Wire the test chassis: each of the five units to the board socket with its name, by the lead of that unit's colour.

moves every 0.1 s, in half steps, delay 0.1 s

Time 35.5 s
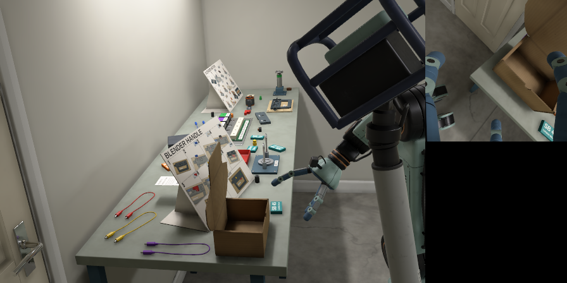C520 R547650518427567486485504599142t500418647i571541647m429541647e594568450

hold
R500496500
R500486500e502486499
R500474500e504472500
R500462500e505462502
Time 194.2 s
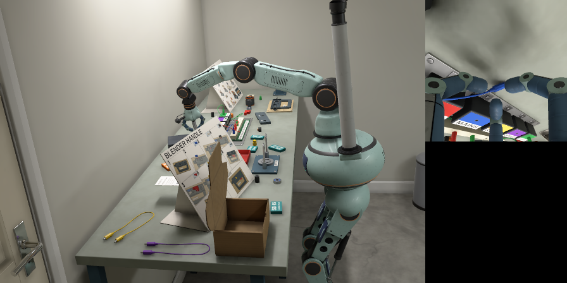C520 R466682787509597523483479596026t500479632i518511632m482510632e532596731

R516514526485490505500
R516514526485490507500
R518520525485490507500
R518526525485490505500
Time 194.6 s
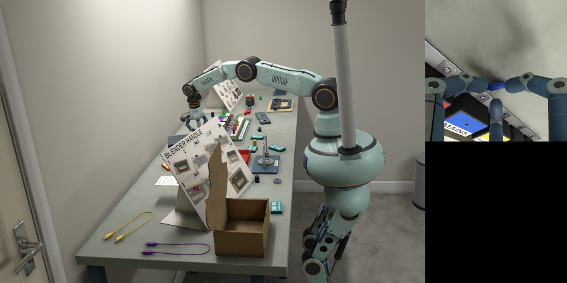C520 R469685791504599514478487597026t500479632i518511632m482510632e535596736

R514532522486492504500
R509534516491496504500
R504526509495498502500
R502516504
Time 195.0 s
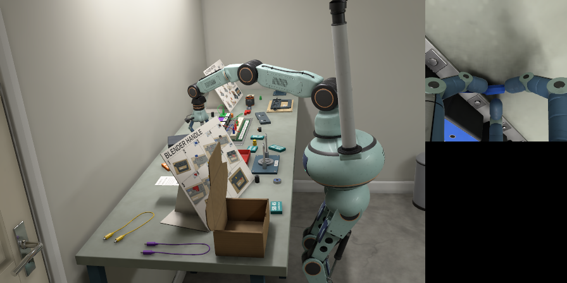C520 R472692795501600505473495596026t500479632i518511632m482510632e537601741

R501508502
hold
hold
hold
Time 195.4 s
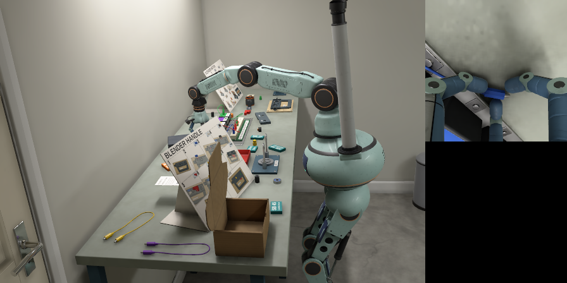C520 R472693795501600505473496596026t500479632i518511632m482510632e537603742

hold
Rt500501500i499500500m501500500
R503502501t500505500i496498500m504498500
R504502500
Rt500504500i496497500m504497500
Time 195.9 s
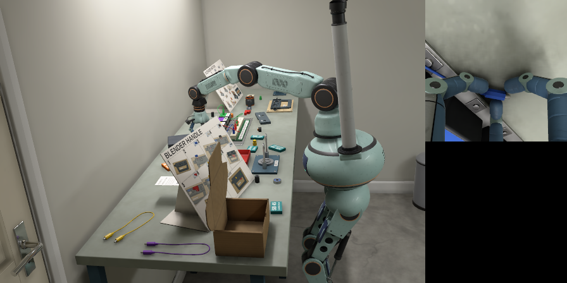C520 R472694795501600505473496596022t500481632i517510633m484510633e537603742

Rt500504500i496497500m500499500
Rt500504500i496497500m499500500
Rt500499500i496498500
Ri496498500
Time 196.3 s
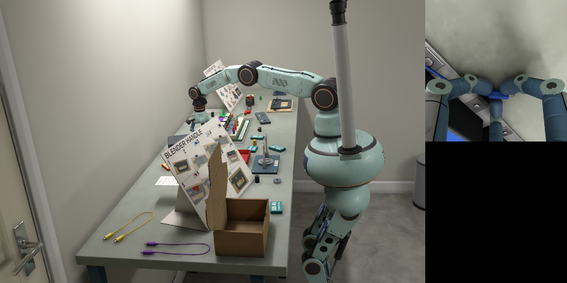C520 R473693795501600505473495596015t500486633i512506633m484509633e537602742

Ri496498500
Ri498499500
Rt500503499i497499498m504498498
Rt500506497i494497495m508496496
